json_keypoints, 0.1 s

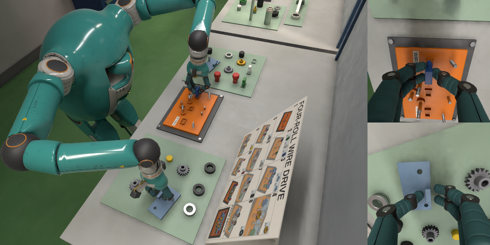R 511 -385 25, 1 1 -100, -97 23 -1, 17, tips 0 -18 145, 12 17 147, -12 17 147. L 455 80 55, -3 0 -100, 100 -2 -3, 7, tips 0 13 146, 12 -12 147, -12 -11 146. Base. Camera 768 -661 786, -31 57 -76, 91 41 -6
{"right": {"points": [509.8, -385.7, 145.5, 529.2, -389.3, 25.7, 492.7, -380.8, 25.3], "thumb": [0.0, -17.7, 145.1], "index": [11.5, 16.9, 146.5], "middle": [-11.5, 16.9, 146.5]}, "left": {"points": [458.6, 79.6, 174.7, 468.7, 79.3, 54.3, 441.8, 79.9, 55.1], "thumb": [0.0, 12.5, 145.5], "index": [11.5, -11.7, 146.7], "middle": [-11.5, -11.3, 146.3]}, "base": [0.0, 0.0, 0.000]}

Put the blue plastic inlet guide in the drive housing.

{"right": {"points": [509.7, -385.9, 145.8, 529.4, -389.5, 26.0, 492.4, -380.9, 25.6], "thumb": [0.0, -18.0, 145.2], "index": [11.5, 17.2, 146.7], "middle": [-11.5, 17.2, 146.7]}, "left": {"points": [458.4, 78.6, 171.7, 465.3, 78.4, 51.4, 445.3, 78.9, 52.0], "thumb": [0.0, 0.7, 140.5], "index": [11.5, -1.8, 142.8], "middle": [-11.5, -3.4, 143.3]}, "base": [0.0, -0.2, 0.000]}
